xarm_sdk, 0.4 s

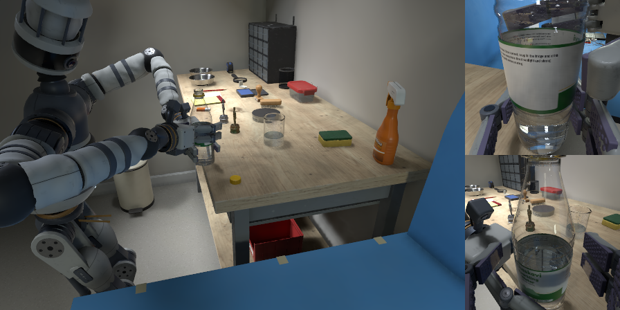R 398 -131 1032, 63 75 -21, 77 -64 0, 95. L 402 -140 969, 33 -92 -21, -94 -34 0, 59. Camera 317 -929 1352, 18 87 -45, 98 -22 -3
right.set_servo_cartesian([398.5, -131.1, 1032.2, 179.6, -77.9, 50.4])
right.set_gripper_position(674)
left.set_servo_cartesian([402.3, -139.6, 968.9, -179.4, -78.0, -70.7])
left.set_gripper_position(417)

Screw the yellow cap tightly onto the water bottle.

right.set_servo_cartesian([373.4, -176.8, 1052.3, 174.7, -72.8, 56.3])
right.set_gripper_position(632)
left.set_servo_cartesian([402.0, -139.5, 969.7, -178.9, -78.1, -71.2])
left.set_gripper_position(352)
